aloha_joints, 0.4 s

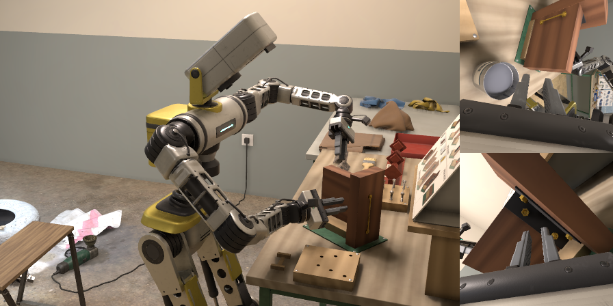R joints 55 15 -102 100 -49 -47 -37, 425 156 935, 67 74 -1, 60 -54 -59, 18. L joints 98 102 -104 97 138 -78 -24, 336 405 1007, 21 -74 -64, -29 -67 68, 24. Torso joints 427. Base. Camera 880 -1400 1667, -45 83 -33, 88 47 0
[1.713, 1.778, -1.815, 1.695, 2.412, -1.355, -0.427, 0.22, 0.963, 0.256, -1.784, 1.751, -0.856, -0.815, -0.649, 0.17, 0.427, 0.000, 0.000, 0.000]

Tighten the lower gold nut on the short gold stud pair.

[1.713, 1.778, -1.814, 1.695, 2.412, -1.356, -0.426, 0.22, 1.109, 0.221, -1.986, 1.722, -0.853, -0.922, -1.144, 0.17, 0.427, 0.000, 0.000, 0.000]
